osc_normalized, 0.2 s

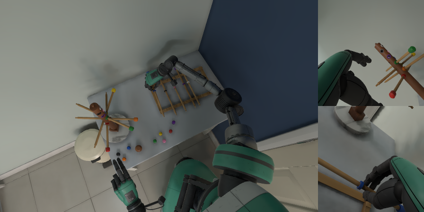R 510 -508 83, 1 0 -100, 79 61 1, 6, tips 15 34 125, 24 56 126, 6 56 126, -10 41 61, -21 38 56. L 475 -37 251, 73 -51 -47, -28 41 -87, 96, tips 15 12 123, 23 -106 124, 6 -106 125, -10 -40 66, -22 -39 60. Base. Camera 309 -76 1079, 12 -32 -94, -94 -33 -1

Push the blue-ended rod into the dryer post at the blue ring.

[0.073, 0.050, 0.184, 0.011, -0.031, -0.211, 1.00, 0.000, 0.000, 0.000, 0.000, 0.000, 0.000, 0.000, 0.000, 0.000, 0.000, 0.000, 0.000, 0.000, 0.000, 0.000, 0.000, 0.000, 0.000, 0.000, 0.000, 0.000, -1.00, 0.000, 0.000, 0.000, 0.000, 0.000, 0.000, 0.000, 0.000, 0.000, 0.000, 0.000, 0.000, 0.000, 0.000, 0.000, 0.000, 0.000, 0.000]
